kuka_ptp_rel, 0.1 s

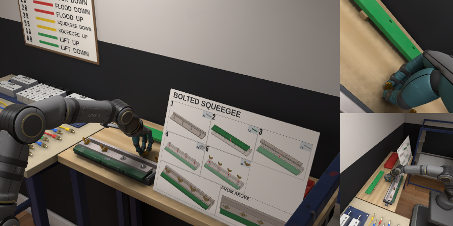R joints -19 30 -24 85 20 31 -12, 619 21 19, 0 -1 -100, 100 0 0, 4, tips 13 30 104, 18 45 105, 4 48 105. Torso joints 443. Base. Camera -318 -797 784, 71 54 -45, 59 -80 -2

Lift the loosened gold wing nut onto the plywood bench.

GRIP(2.8)
SET_thumb({thumb_x 0.0, thumb_y -4.2, thumb_z 1.0})
SET_index({index_x -0.1, index_y 2.9, index_z 0.9})
SET_middle({middle_x 0.0, middle_y 3.0, middle_z 1.0})
